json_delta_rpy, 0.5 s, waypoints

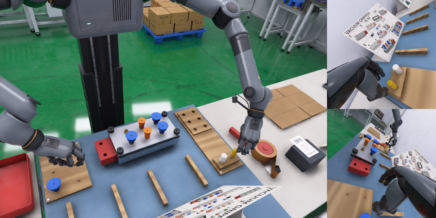R 431 -268 149, 1 2 -100, 36 93 2, 58, tips 17 10 123, 27 84 125, 6 84 124, -13 40 67. L 607 376 108, 0 0 -100, -76 65 0, 30, tips 17 -24 124, 26 -70 125, 6 -70 124, -13 -40 67. Base. Camera 937 -230 821, -62 39 -68, 46 88 9

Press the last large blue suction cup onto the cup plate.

{"right": {"position": {"x": 10.1, "y": -67.8, "z": -61.3}, "rotation": {"roll": -0.3, "pitch": 0.5, "yaw": 0.1}, "grip": 0.61, "thumb": {"thumb_x": -0.2, "thumb_y": 0.5, "thumb_z": -0.2}, "index": {"index_x": -0.1, "index_y": 0.2, "index_z": 0.0}, "middle": {"middle_x": 0.0, "middle_y": -0.3, "middle_z": 0.1}, "ring": {"ring_x": -0.1, "ring_y": 0.0, "ring_z": 0.1}}, "left": {"position": {"x": 0.1, "y": -0.1, "z": 0.1}, "thumb": {"thumb_x": 0.2, "thumb_y": 0.0, "thumb_z": -0.5}, "index": {"index_x": -0.2, "index_y": 0.1, "index_z": 0.0}, "middle": {"middle_x": 0.0, "middle_y": -0.2, "middle_z": 0.1}, "ring": {"ring_x": 0.0, "ring_y": 0.0, "ring_z": 0.1}}}
